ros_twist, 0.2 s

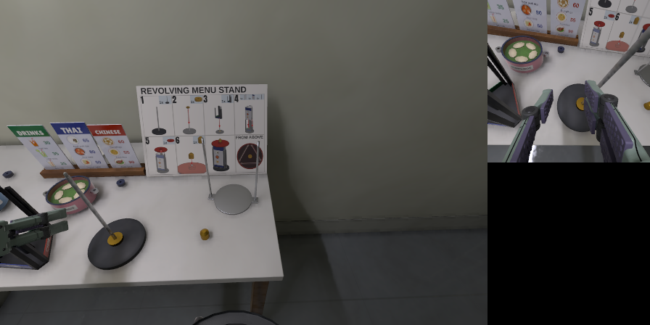R 515 363 172, 73 -14 -67, -5 -99 16, 43. Base. Camera 239 -8 551, 74 -7 -67, -9 -100 0

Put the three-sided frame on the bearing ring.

twist: {linear: {x: 0.030, y: 0.159, z: 0.173}, angular: {x: 0.14, y: 0.00, z: 0.46}}
gripper: {position: 0.043}
cmd_vel: {linear: {x: 0.000, y: 0.000}, angular: {z: 0.00}}
